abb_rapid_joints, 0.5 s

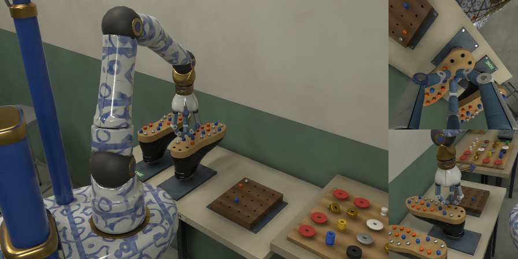R joints -52 17 -15 112 6 52 -93, 372 255 206, -1 0 -100, -61 79 0, 12, tips 0 -14 145, 13 7 145, -12 7 145. Torso joints 537. Base. Camera -112 -859 862, 37 80 -47, 90 -43 -2
MoveAbsJ [-52.3,16.8,-15.3,112.1,5.6,52.3,-93.2], vmax, fine, tool0;
g_MoveTo 12.3;
Set_thumb [0.0,-13.7,144.7];
Set_index [12.9,7.0,145.3];
Set_middle [-12.1,7.3,145.0];
Set_torso [536.7];
Set_base [0.0,0.0,0.0];

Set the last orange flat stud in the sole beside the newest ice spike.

MoveAbsJ [-37.1,22.5,-17.4,108.1,8.2,51.2,-111.6], vmax, fine, tool0;
g_MoveTo 19.3;
Set_thumb [0.0,-17.3,146.4];
Set_index [14.8,8.4,146.7];
Set_middle [-15.2,8.9,146.1];
Set_base [0.0,-0.1,0.0];
